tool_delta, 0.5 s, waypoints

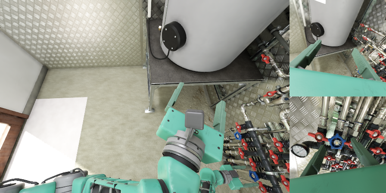R 614 788 -143, 100 0 5, -4 50 86, 76. L 140 260 121, 48 23 85, 87 0 -50, 96. Base. Camera 1226, 0 91 42, 100 0 0

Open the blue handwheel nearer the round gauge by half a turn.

R500501524500500500466 L501500500500499500500 B500500500
